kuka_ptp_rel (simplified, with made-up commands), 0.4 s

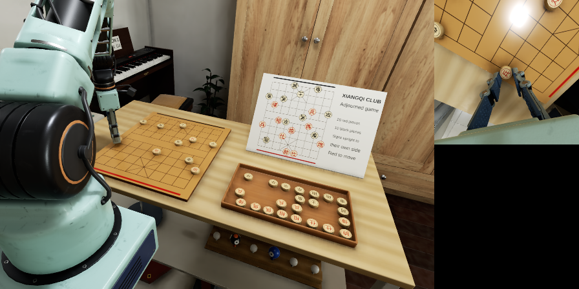R joints -20 53 21 87 -24 44 -86, 493 313 819, -1 0 -100, -68 -73 1, 29. Torso joints 364. Base. Camera -115 -260 1306, 80 23 -55, 32 -95 6

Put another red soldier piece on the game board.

PTP_REL {A1 -0.08, A2 1.12, A3 -0.15, A4 -0.09, A5 -0.44, A6 -1.10, A7 -0.28}
GRIP(44.5)
